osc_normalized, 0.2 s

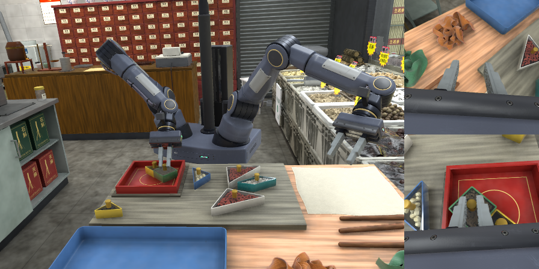R 456 40 82, 69 27 -67, 37 -93 0, 15. L 485 590 199, 73 -35 -59, -44 -90 0, 40. Camera 1281 583 538, -85 -40 -34, -41 91 -5

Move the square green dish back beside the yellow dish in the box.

[0.002, 0.003, -0.017, 0.000, 0.000, 0.000, 1.00, 0.000, 0.000, 0.000, 0.000, 0.000, 0.000, 0.27]
